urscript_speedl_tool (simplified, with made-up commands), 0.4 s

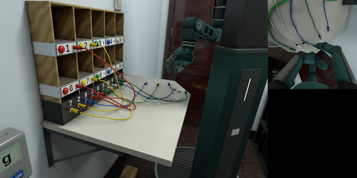R 212 232 891, -23 83 50, -14 -54 83, 30, tips 0 30 106, 17 10 152, -17 10 152. Base. Camera 353, 1 35 94, 100 -4 0

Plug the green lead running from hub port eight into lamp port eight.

speedl(in_tool([-0.089, -0.026, 0.057, 0.00, -0.86, 1.05]), a=5)
rq_move(203)
set_thumb([0.000, 0.000, 0.000])
set_index([0.000, 0.000, 0.000])
set_middle([0.000, 0.000, 0.000])
set_base([0.000, 0.000, 0.000])
